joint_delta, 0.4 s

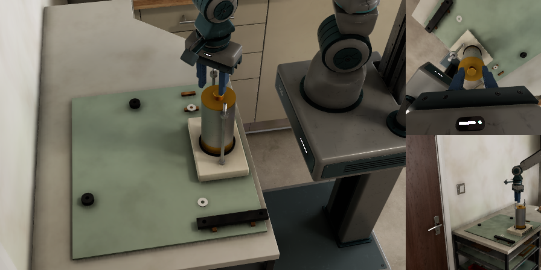R joints 12 -1 27 122 0 59 -36, 400 89 257, 0 0 -100, 77 -63 0, 39. Torso joints 611. Base. Camera 580 893 1059, -13 -63 -76, -98 19 0

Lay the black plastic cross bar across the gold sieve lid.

R424646512415417461785500 B500500500
